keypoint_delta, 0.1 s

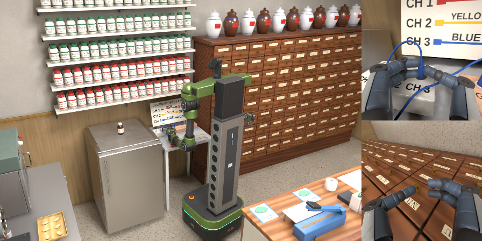R 737 1330 2891, 41 75 51, -67 64 -39, 20, tips 0 -19 130, 12 18 131, -12 18 131. L -158 1323 2756, -59 0 80, 80 8 59, 4, tips 0 10 126, 12 -11 130, -12 -11 130. Base. Camera 1385, 0 41 91, 100 0 0

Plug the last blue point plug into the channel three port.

R503497490507507486497510483t500500500i500501500m500501500 L501501499496500498503500503t500493496i500507496m500507496 B500500500
